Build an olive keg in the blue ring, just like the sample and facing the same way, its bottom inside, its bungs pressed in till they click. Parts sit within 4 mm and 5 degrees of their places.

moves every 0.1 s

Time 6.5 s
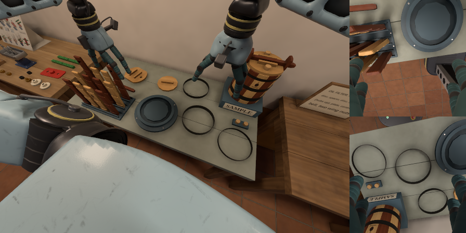C559 R534561319500600500415500553112t519434631i519566631m481566631r481434631e584519262 L441572349500600500585500447111t519566631i519434631m481434631r481566631e394520289 E532559

R500499498 L500499498
R501499495
R503499489
R506500476
R509500462
R513500448
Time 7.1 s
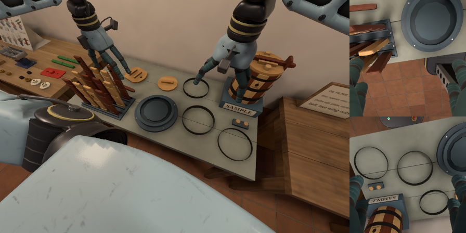C559 R535561313500600500415500553112t519434631i519566631m481566631r481434631e588519259 L441572349500600500585500447111t519566631i519434631m481434631r481566631e394520289 E532559

R515499439
R516499435e536497466
R515499436e533497465
R513500445e526497469
R510500458
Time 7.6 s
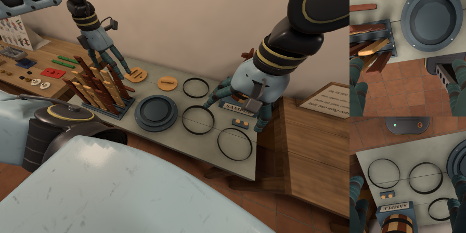C559 R540561291500600501415499553112t519434631i519566631m481566631r481434631e602518247 L441571349500600500585500447111t519566631i519434631m481434631r481566631e394520289 E532559

R507500473
R504500485
hold
hold
hold
hold
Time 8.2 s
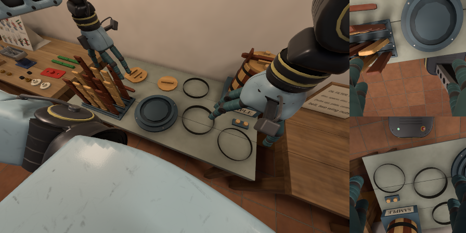C559 R542561284500600500415500553112t519434631i519566631m481566631r481434631e605518243 L441572350500600500585500447111t519566631i519434631m481434631r481566631e394520289 E532559

hold
R500499498
R500499497
hold
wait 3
B504504497
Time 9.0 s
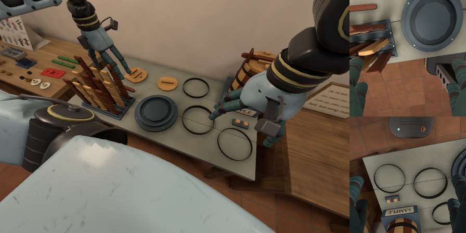C559 R541561284500600500415500553112t519434631i519566631m481566631r481434631e605518243 L441572350500600500585500447111t519566631i519434631m481434631r481566631e394520289 E532559

B513513489
B524524480
B532533473
B534535472
L499502504 B530530476
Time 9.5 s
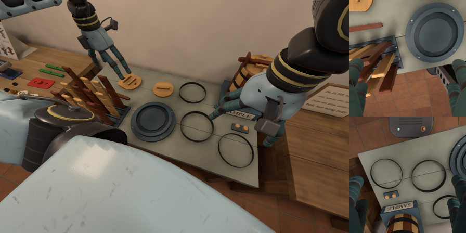C559 R542561284500600500415500553112t519434631i519566631m481566631r481434631e605518243 L441572350500600500585500447111t519566631i519434631m481434631r481566631e394520289 E532559

B520519484
R503498491
hold
hold
hold
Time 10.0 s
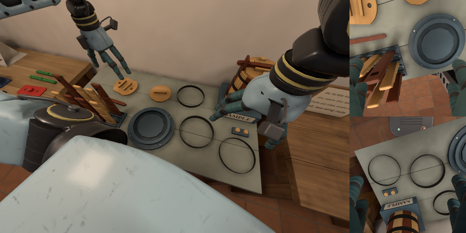C559 R542561283500600501415499553112t519434631i519566631m481566631r481434631e605518243 L441571349500600500585500447111t519566631i519434631m481434631r481566631e394520290 E532559

hold
hold
hold
hold
hold
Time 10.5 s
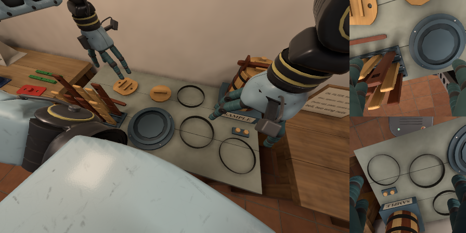C559 R542561284500600500415500553112t519434631i519566631m481566631r481434631e605518242 L441572349500600500585500447111t519566631i519434631m481434631r481566631e394520289 E532559

hold
hold
hold
L500501501500501499500
L500506506500502497500e498509506
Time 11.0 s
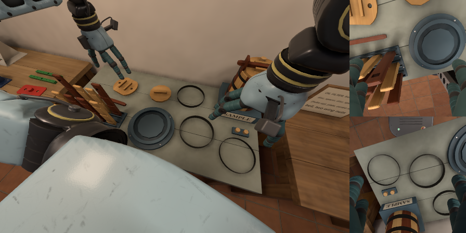C559 R542561284500600500415500553112t519434631i519566631m481566631r481434631e605518243 L441572350500600500585500447111t519566631i519434631m481434631r481566631e394520289 E532559

L500516517500505493500e496521514
L502530530500509489500e496535524
L505547542500514486500e498548533
L512564550500520486500e505558543
L523580553501525488500e514563551
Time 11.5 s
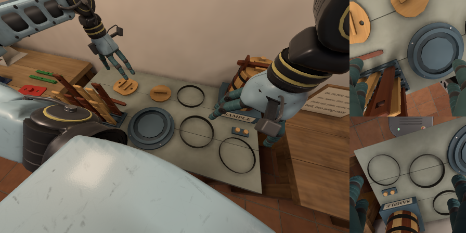C559 R542561284500600500415500553112t519434631i519566631m481566631r481434631e605518243 L442584362514599498577487437111t519566631i519434631m481434631r481566631e393533298 E532559

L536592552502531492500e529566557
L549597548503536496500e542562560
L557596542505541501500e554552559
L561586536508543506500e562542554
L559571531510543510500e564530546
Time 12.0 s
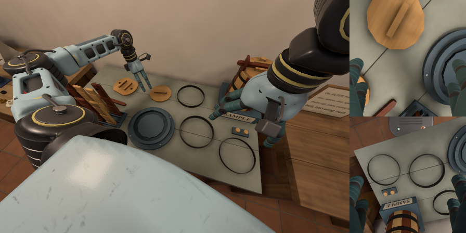C559 R542561284500600500415500553112t519434631i519566631m481566631r481434631e605518242 L459620380518598491539484409111t519566631i519434631m481434631r481566631e409556320 E532559

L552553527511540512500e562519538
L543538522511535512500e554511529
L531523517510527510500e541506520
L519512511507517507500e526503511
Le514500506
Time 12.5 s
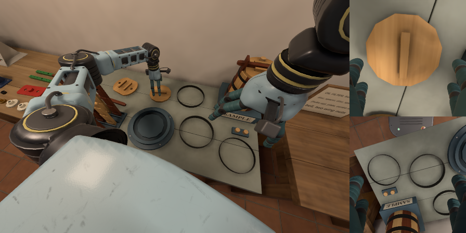C559 R541561284500600500415500553112t519434631i519566631m481566631r481434631e604518242 L474636389501600498497498400111t519566631i519434631m481434631r481566631e427561331 E532559

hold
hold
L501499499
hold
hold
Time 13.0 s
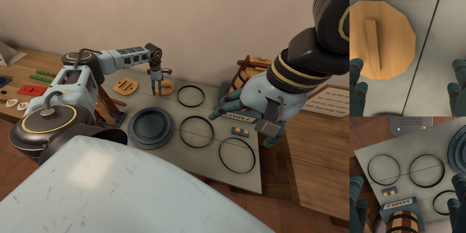C559 R541561284500600500415500553112t519434631i519566631m481566631r481434631e605518242 L475636390500600500495500400111t519566631i519434631m481434631r481566631e429561332 E532559

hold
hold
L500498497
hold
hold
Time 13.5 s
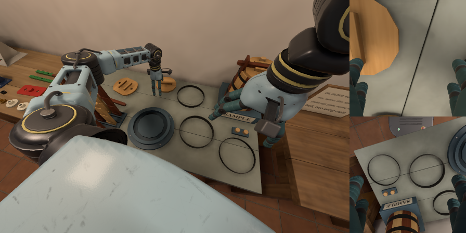C559 R541561284500600500415500553112t519434631i519566631m481566631r481434631e605518242 L475636389500600500495500400111t519566631i519434631m481434631r481566631e428561332 E532559

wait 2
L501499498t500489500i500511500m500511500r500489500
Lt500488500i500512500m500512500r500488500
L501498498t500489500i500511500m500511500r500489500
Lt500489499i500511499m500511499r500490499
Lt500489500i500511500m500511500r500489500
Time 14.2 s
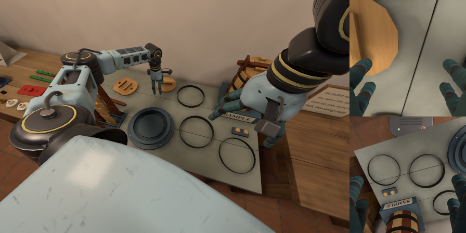C559 R541561284500600500415500553112t519434631i519566631m481566631r481434631e605518242 L475636389500600500495500400089t519552631i519447631m481447631r481553631e428561332 E532559

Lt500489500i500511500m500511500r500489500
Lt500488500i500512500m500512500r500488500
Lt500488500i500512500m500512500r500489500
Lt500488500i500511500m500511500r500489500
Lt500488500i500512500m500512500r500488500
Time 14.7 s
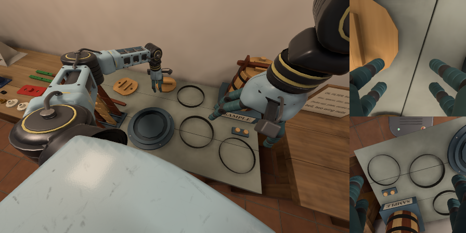C559 R541561284500600500415500553112t519434631i519566631m481566631r481434631e605518242 L475636389500600500495500400054t519534631i519463631m481463631r481537631e428561332 E532559

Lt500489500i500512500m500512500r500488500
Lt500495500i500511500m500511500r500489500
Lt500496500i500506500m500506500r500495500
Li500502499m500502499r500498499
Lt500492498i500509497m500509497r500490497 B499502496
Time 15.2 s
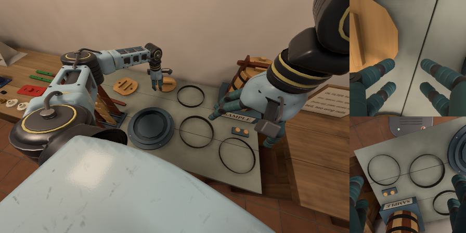C559 R541561284500600500415500553112t519434631i519566631m481566631r481434631e605518242 L475636389500600500495500400032t519524631i519475631m481475631r481525631e428561332 E532559

Lt500499500i500501500m500501500r500498500 B496510482
Lt500501500 B493520464
L499500499500501500500 B490528449
L497500499 B489529446
B490525454
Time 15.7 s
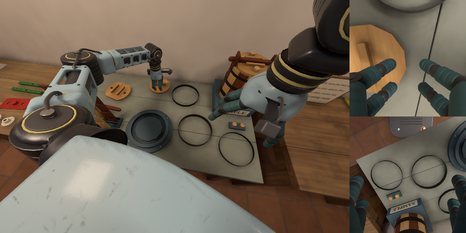C559 R541561284500600500415500553112t519434631i519566631m481566631r481434631e605518242 L475636389500600500494500400029t519523631i519477631m481477631r481523631e428561332 E532559

B494515472
hold
hold
hold
hold
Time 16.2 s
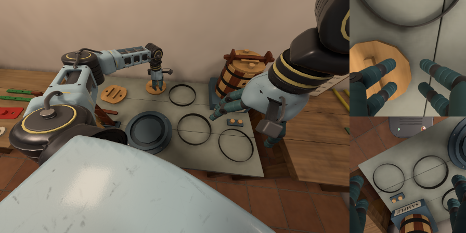C559 R542561284500600500415500553112t519434631i519566631m481566631r481434631e604518242 L476636389500600500494500400030t519523631i519477631m481477631r481523631e428561332 E532559

hold
hold
hold
L501499499
hold
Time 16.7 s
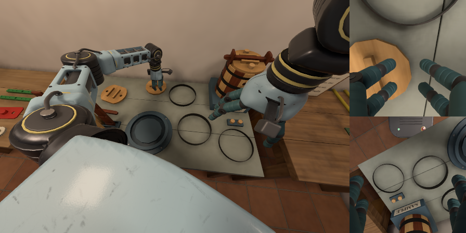C559 R541561284500600500415500553112t519434631i519566631m481566631r481434631e605518242 L476636389500600500494500400030t519523631i519477631m481477631r481523631e428561332 E532559

hold
hold
L498499503501499500500
L496499508501497500500
L491498518503494500500
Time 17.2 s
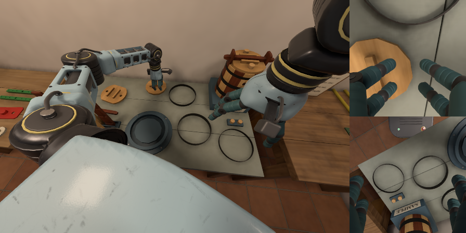C559 R541561284500600500415500553112t519434631i519566631m481566631r481434631e605518242 L475636390500600500494500400030t519523631i519477631m481477631r481523631e429561332 E532559

L486498527504492500500
L482498534505490500500
L481498536505490500500
L484498530504491500500
L488498522504493500500
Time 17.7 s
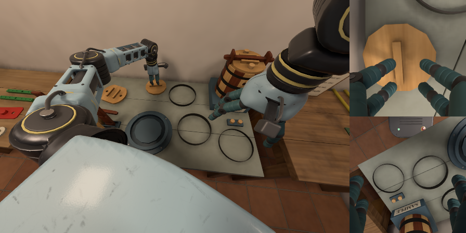C559 R541561284500600500415500553112t519434631i519566631m481566631r481434631e605518242 L469636402500600505507505400030t519523631i519477631m481477631r481523631e434562333 E532559

L493499512
L497499505
hold
hold
hold
L500504499
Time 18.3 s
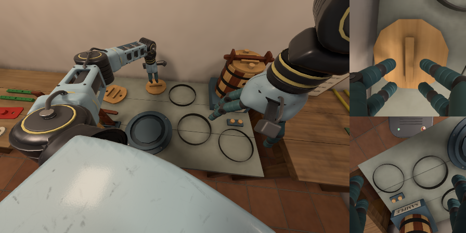C559 R541561284500600500415500553112t519434631i519566631m481566631r481434631e605518242 L467636406500600507510507401030t519523631i519477631m481477631r481523631e436562334 E532559

L501511499
L501520499500499501500
L502526499
L501526499
L501522499t500494500i500506500m500506500r500494500
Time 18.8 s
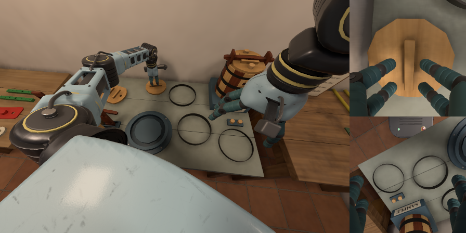C559 R541561284500600500415500553112t519434631i519566631m481566631r481434631e605518242 L467643406499600507511507401030t519523631i519477631m481477631r481523631e440565334 E532559

L500516498t500488500i500512500m500512500r500488500
L500512498t500495500i500505500m500505500r500496500
Lt500490496i500517494m500517494r500483494
Lt500479489i500532481m500532481r500468481
Lt500469479i500545463m500545463r500455463
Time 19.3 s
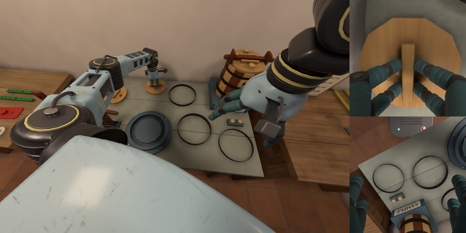C559 R541561284500600500415500553112t519434631i519566631m481566631r481434631e605518242 L467648406499600507511507401011t519514630i519486630m481486630r481514630e443568334 E532559

Lt500468478i500545460m500545460r500455460
Lt500469479r500456461
L500498498t500470480
L500493497
L501487495
L506479487
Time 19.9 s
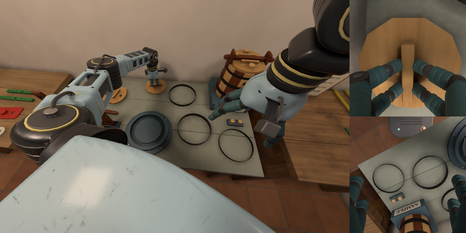C559 R541561284500600500415500553112t519434631i519566631m481566631r481434631e605518242 L468647405499600507511507401008t519512629i519487630m481487630r481512630e442567334 E532559

L512473478
L519471469
L522473465
L521478468
L517484475
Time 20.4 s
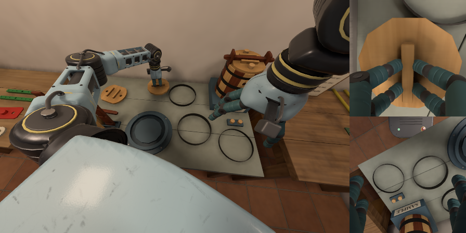C559 R541561284500600500415500553112t519434631i519566631m481566631r481434631e605518242 L474637395499600508511508401008t519512629i519487630m481487630r481512630e431562332 E532559

L511490484
hold
hold
hold
hold
L500492499
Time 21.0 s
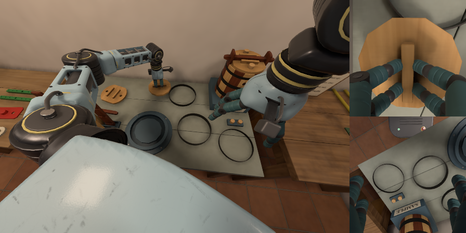C559 R541561284500600500415500553112t519434631i519566631m481566631r481434631e605518242 L476636392499600507511507401008t519512629i519487630m481487630r481512630e429561332 E532559

L500486499
L500481499
L501480499
L501485498
hold
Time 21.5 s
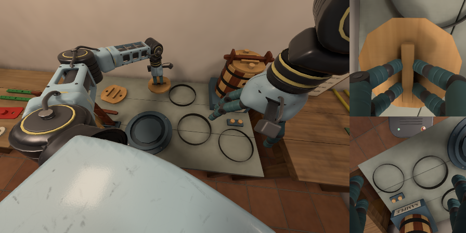C559 R541561284500600500415500553112t519434631i519566631m481566631r481434631e605518242 L476630393499600507511507401008t519512629i519487630m481487630r481512630e428559332 E532559

hold
L500497499
hold
hold
B496497504
B486490515
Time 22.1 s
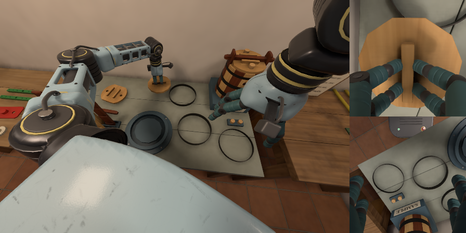C560 R541561283500600500415500553112t519434631i519566631m481566631r481434631e605518241 L476630392499600507511507401008t519512629i519487630m481487630r481512630e428559332 E532559

Lt500471481 B473481530
B464474541
B460471545
L500497496 B465474539
B476483527
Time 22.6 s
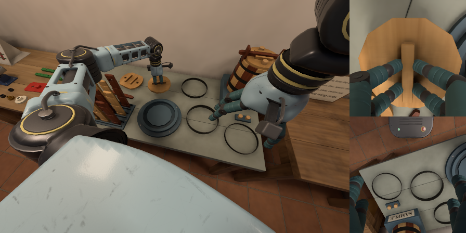C559 R542561284500600501415500553112t519434631i519566631m481566631r481434631e606518245 L477628394499600508511508401008t519512629i519487630m481487630r481512630e429559336 E532559

B490493511
hold
hold
hold
hold
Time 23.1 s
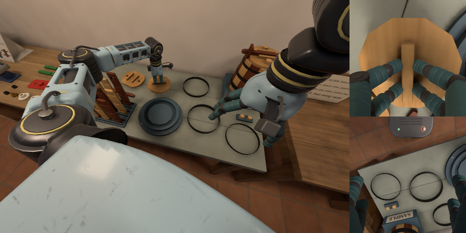C560 R541561284500600500415500553112t519434631i519566631m481566631r481434631e604518241 L476630392499600506511507401008t519512629i519487630m481487630r481512630e428559331 E532559

hold
hold
hold
hold
hold
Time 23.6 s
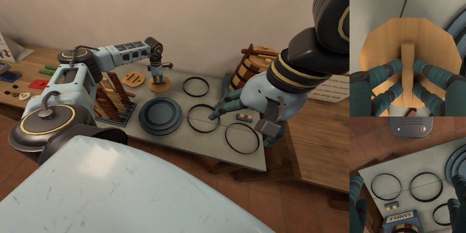C559 R541561284500600500415500553112t519434631i519566631m481566631r481434631e604518242 L476630392499600507511507401008t519512629i519487630m481487630r481512630e428559331 E532559

hold
L501498491500501500500
L501500484500503500500
L502502469500507500500
L503504455500510500500
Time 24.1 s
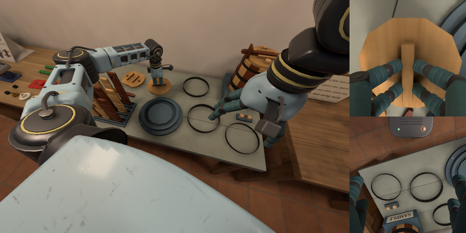C559 R541561284500600500415500553112t519434631i519566631m481566631r481434631e604518242 L477630387499600507507507401008t519512629i519487630m481487630r481512630e425559331 E532559

L504505441500513500500
L504506431500514500500
L505507426500515500500
L505507425499515500500
L505507428499515500500
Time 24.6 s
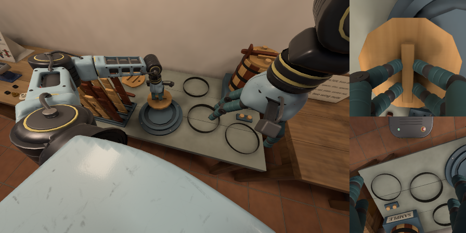C559 R541561284500600500415500553112t519434631i519566631m481566631r481434631e605518242 L478633365500600508490508401008t519512629i519487630m481487630r481512630e414557324 E532559

L504507434499514500500
L504505447499512500500
L503503461499508499500
L502501477
L501500488499502500500t500471482i500545459m500545459
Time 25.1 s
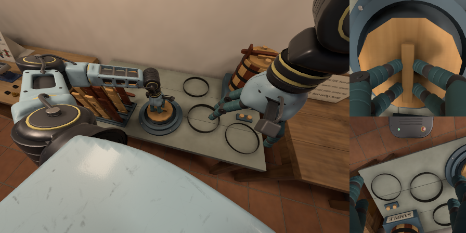C559 R541561284500600500415500553112t519434631i519566631m481566631r481434631e605518243 L479635345502600508476508403008t519512629i519487630m481487630r481512630e409557320 E532559

hold
hold
hold
hold
L500503500
L501507501
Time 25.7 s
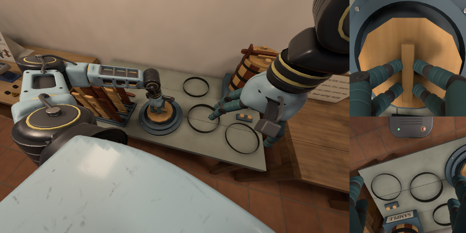C559 R541561284500600500415500553112t519434631i519566631m481566631r481434631e605518243 L479636345501600507475507403008t519512629i519487630m481488630r481512630e409557320 E532559

L501511501499500501500
L501513501
L501512501
L501509500
L500505500
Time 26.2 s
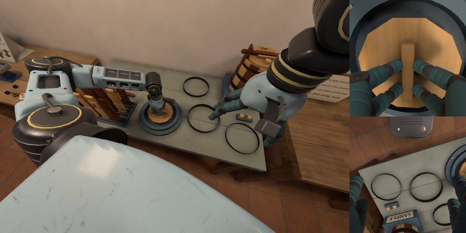C559 R541561284500600500415500553112t519434631i519566631m481566631r481434631e605518243 L480640346501600506475506403008t519512629i519487630m481487630r481512630e411559322 E532559

L500502499
hold
hold
R504502498500498500500t500506500i500494500m500494500r500506500 L500500499t500478488i500537472m500537472r500463473
R509505496500494500500t500512500i500488500m500488500r500512500 Lt500492496i500515493m500515493r500485493
R518510493500488500500t500512500 Lt500501500i500499500m500499500r500501500
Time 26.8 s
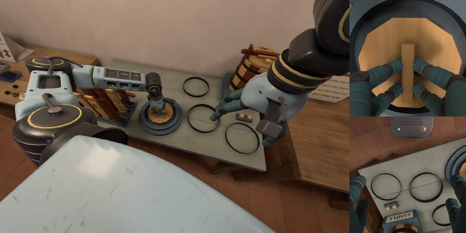C559 R542562284500600500414500551105t519440632i519561632m481561632r481439632e605519242 L480641346501600506475506403009t519513629i519487630m481487630r481513630e411559322 E532559

R528514490500482500500t500511500i500489500m500489500r500511500 Lt500503500i500497500m500497500r500503500
R540520486500475500500t500511500i500489500m500489500r500511500 Lt500504500i500495500m500495500r500505500
R549525483500469500500t500511500i500489500m500489500r500511500 L500499498t500507501i500492500m500492500r500508500
R556529480500464500500t500511500i500489500m500489500r500511500e531533453 L500494498t500508502i500492501m500492501r500508501
R559531479500462500500t500511500i500489500m500489500r500510500e528533447 L500486498t500505502i500495501m500495501r500505501
